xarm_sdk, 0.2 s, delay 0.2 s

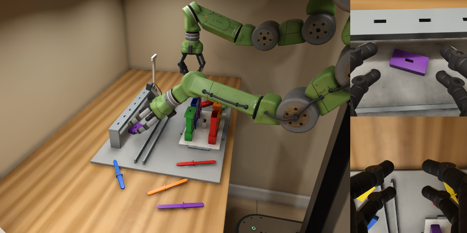R 508 -303 108, 0 0 -100, -100 0 0, 32, tips 18 -24 147, 18 24 146, -18 24 147, -18 -24 147. L 620 67 54, 76 -5 -64, -7 -100 0, 72, tips 18 44 146, 18 -44 147, -18 -44 147, -18 44 146. Base. Camera 297 865 549, 21 -85 -49, -97 -24 0
right.set_servo_cartesian([507.6, -303.4, 108.4, 179.9, 0.1, -90.0])
right.set_gripper_position(216)
right.move_thumb(18.4, -24.2, 146.7)
right.move_index(18.4, 23.9, 146.5)
right.move_middle(-18.4, 24.5, 146.6)
right.move_ring(-18.4, -24.4, 146.6)
left.set_servo_cartesian([620.5, 66.7, 54.4, -179.9, -49.9, -4.0])
left.set_gripper_position(487)
left.move_thumb(18.0, 43.9, 146.4)
left.move_index(18.4, -44.4, 146.5)
left.move_middle(-18.4, -44.3, 146.6)
left.move_ring(-18.4, 44.4, 146.5)
base.move(0.0, 0.0, 0.0)

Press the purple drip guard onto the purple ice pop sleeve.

right.set_servo_cartesian([507.9, -303.5, 108.1, 179.9, 0.1, -90.0])
right.set_gripper_position(219)
right.move_thumb(18.4, -24.1, 146.8)
right.move_index(18.4, 24.2, 146.5)
right.move_middle(-18.4, 24.1, 146.9)
right.move_ring(-18.4, -23.9, 146.9)
left.set_servo_cartesian([647.4, 63.1, 33.8, -179.8, -50.2, -4.0])
left.set_gripper_position(489)
left.move_thumb(18.0, 43.7, 146.4)
left.move_index(18.4, -44.7, 146.6)
left.move_middle(-18.4, -44.7, 146.6)
left.move_ring(-18.4, 44.7, 146.5)
base.move(-0.2, 0.0, 0.0)
